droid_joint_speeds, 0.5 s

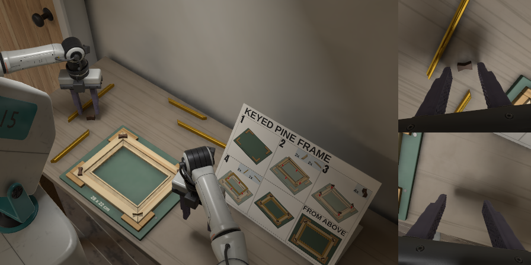R joints 101 37 -93 102 -80 92 -134, 450 -150 939, 0 0 -100, 32 -95 0, 64. L joints 114 64 -119 84 -79 84 65, 483 442 897, 0 0 -100, 75 -67 0, 46. Torso joints 310. Base. Camera 0 -657 2071, 44 49 -75, 74 -68 -1

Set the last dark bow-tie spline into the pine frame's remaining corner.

[0.00, 0.00, 0.00, 0.00, 0.00, 0.00, 0.00, 0.50, -0.09, 0.00, -0.01, 0.00, -0.03, -0.10, 0.01, 0.95, 0.000, 0.000, 0.000, 0.000]
